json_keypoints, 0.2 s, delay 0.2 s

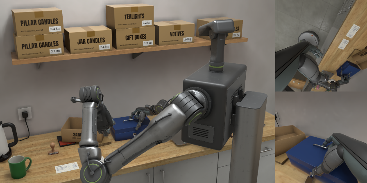R 687 -323 92, 44 36 -82, 81 -55 20, 62, tips 17 0 149, 18 107 149, 8 53 76, -12 49 68, -26 49 61. L 512 224 375, 27 -89 -37, 27 -30 92, 76, tips 18 -9 148, 28 -103 149, 8 -103 149, -12 -48 78, -26 -46 71. Camera -350 1379 1029, 48 -81 -34, -86 -50 -1
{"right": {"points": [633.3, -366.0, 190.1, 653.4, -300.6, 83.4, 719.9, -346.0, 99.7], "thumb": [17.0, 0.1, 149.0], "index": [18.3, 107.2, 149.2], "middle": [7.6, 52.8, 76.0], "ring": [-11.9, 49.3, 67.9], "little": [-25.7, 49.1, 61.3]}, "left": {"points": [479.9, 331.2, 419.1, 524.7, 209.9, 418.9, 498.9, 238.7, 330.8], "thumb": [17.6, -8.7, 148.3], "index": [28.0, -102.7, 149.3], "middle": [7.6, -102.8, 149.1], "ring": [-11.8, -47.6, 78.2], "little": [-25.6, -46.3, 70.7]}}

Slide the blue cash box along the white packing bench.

{"right": {"points": [566.9, -312.8, 190.6, 592.9, -251.5, 85.3, 646.8, -289.6, 97.8], "thumb": [20.0, 34.1, 149.0], "index": [20.4, 69.3, 145.2], "middle": [7.6, 53.6, 75.0], "ring": [-12.3, 50.5, 67.0], "little": [-25.8, 50.2, 60.2]}, "left": {"points": [506.6, 250.4, 305.7, 573.3, 140.0, 313.9, 515.9, 141.4, 236.9], "thumb": [17.7, -8.3, 148.3], "index": [28.5, -102.8, 149.4], "middle": [7.6, -102.5, 149.1], "ring": [-11.8, -47.6, 77.9], "little": [-25.0, -46.3, 71.2]}}
